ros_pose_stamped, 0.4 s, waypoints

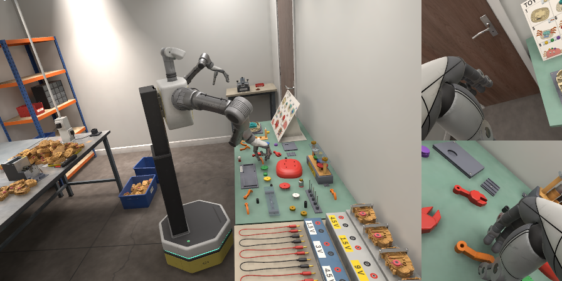R 463 -342 30, 0 0 -100, 97 -26 0, 25, tips 15 30 134, 25 73 135, 6 69 135, -11 44 72. L 499 453 378, 0 0 -100, -100 0 0, 104, tips 9 10 133, 25 -112 135, 7 -113 135, -11 -113 131. Base. Camera -144 -1706 807, 20 90 -38, 95 -27 -15
right_pose: {position: {x: 0.4627, y: -0.3423, z: 0.0300}, orientation: {x: -0.793, y: -0.610, z: -0.001, w: 0.001}}
right_gripper: {position: 0.0247}
right_thumb: {thumb_x: 0.0152, thumb_y: 0.0302, thumb_z: 0.1340}
right_index: {index_x: 0.0252, index_y: 0.0732, index_z: 0.1350}
right_middle: {middle_x: 0.0065, middle_y: 0.0689, middle_z: 0.1354}
right_ring: {ring_x: -0.0107, ring_y: 0.0436, ring_z: 0.0716}
left_pose: {position: {x: 0.4991, y: 0.4528, z: 0.3778}, orientation: {x: 0.707, y: -0.707, z: 0.000, w: 0.001}}
left_gripper: {position: 0.1037}
left_thumb: {thumb_x: 0.0088, thumb_y: 0.0099, thumb_z: 0.1331}
left_index: {index_x: 0.0249, index_y: -0.1125, index_z: 0.1348}
left_middle: {middle_x: 0.0065, middle_y: -0.1126, middle_z: 0.1353}
left_ring: {ring_x: -0.0114, ring_y: -0.1132, ring_z: 0.1313}
base: {forward: 0.0000, left: 0.0000, turn_left: 0.000}

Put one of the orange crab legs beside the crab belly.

right_pose: {position: {x: 0.4627, y: -0.3416, z: 0.0207}, orientation: {x: -0.793, y: -0.610, z: -0.002, w: 0.001}}
right_gripper: {position: 0.0102}
right_thumb: {thumb_x: 0.0164, thumb_y: 0.0379, thumb_z: 0.1348}
right_index: {index_x: 0.0252, index_y: 0.0654, index_z: 0.1358}
right_middle: {middle_x: 0.0065, middle_y: 0.0608, middle_z: 0.1355}
right_ring: {ring_x: -0.0107, ring_y: 0.0436, ring_z: 0.0720}
left_pose: {position: {x: 0.4990, y: 0.4528, z: 0.3778}, orientation: {x: 0.707, y: -0.707, z: -0.001, w: 0.001}}
base: {forward: -0.0001, left: 0.0000, turn_left: 0.000}
